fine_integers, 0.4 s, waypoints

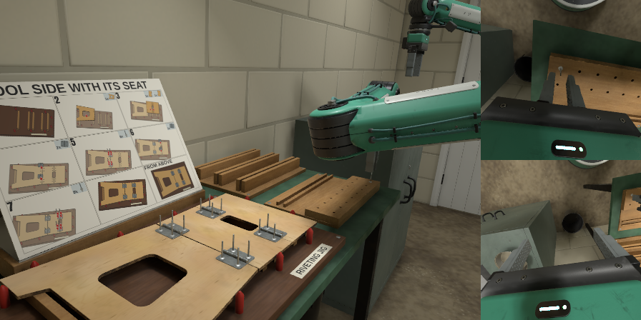R 458 -345 319, 0 0 -100, 0 100 0, 110. L 472 -40 55, 0 0 -100, 0 100 0, 20. Base. Camera 218 972 338, 56 -78 -27, -81 -59 4
45822,-34543,31927,4,-31395,-22,11000,47208,-4001,5473,73,31411,29,2014,0,0,0

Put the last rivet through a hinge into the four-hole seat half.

45824,-34492,31939,4,-31395,-2,11000,47133,-4265,3412,80,31398,-51,2014,4,2,0
